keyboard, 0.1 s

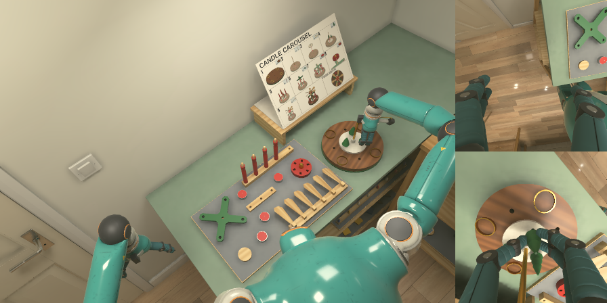R 380 1198 838, -4 100 0, -16 0 -99, 13, tips 0 -14 145, 12 16 147, -12 17 147. L -372 972 312, -1 100 0, 92 1 38, 126, tips 0 75 145, 12 -74 147, -12 -74 147. Base. Camera 1286, -12 82 56, 99 14 0

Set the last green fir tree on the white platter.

R> f1 k1 x12
